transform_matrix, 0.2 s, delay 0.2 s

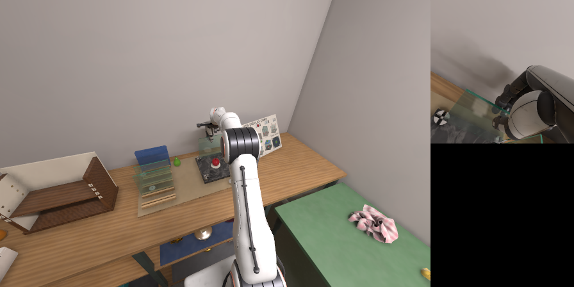R 850 -149 201, 5 -4 -100, 99 -11 6, 3, tips 20 53 177, 34 76 178, 9 78 178, -14 61 79, -31 59 72. Base. Camera 25 125 791, 76 -28 -59, -35 -94 0
matrix: 0.109 0.993 0.052 0.850 0.994 -0.107 -0.039 -0.149 -0.033 0.056 -0.998 0.201; gripper: 0.003; thumb: 0.020 0.053 0.177; index: 0.034 0.076 0.178; middle: 0.009 0.078 0.178; ring: -0.014 0.061 0.079; little: -0.031 0.059 0.072
base: 0.000 0.000 0.000

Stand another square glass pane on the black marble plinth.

matrix: 0.109 0.993 0.051 0.850 0.993 -0.107 -0.039 -0.147 -0.033 0.055 -0.998 0.227; gripper: 0.022; thumb: 0.021 0.044 0.177; index: 0.034 0.089 0.178; middle: 0.009 0.089 0.178; ring: -0.014 0.058 0.088; little: -0.030 0.056 0.080
